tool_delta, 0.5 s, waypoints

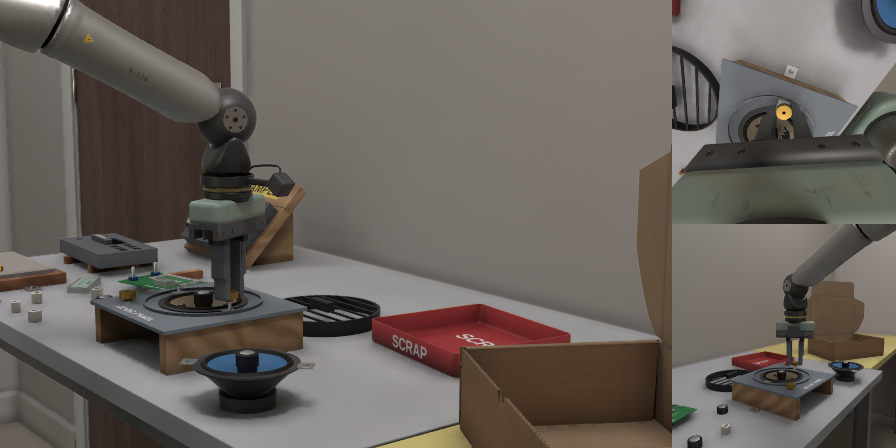R -140 319 1433, 0 100 0, -48 0 -88, 21. Camera 408, 0 16 99, 100 0 0

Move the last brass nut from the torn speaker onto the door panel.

R475560495500500537479
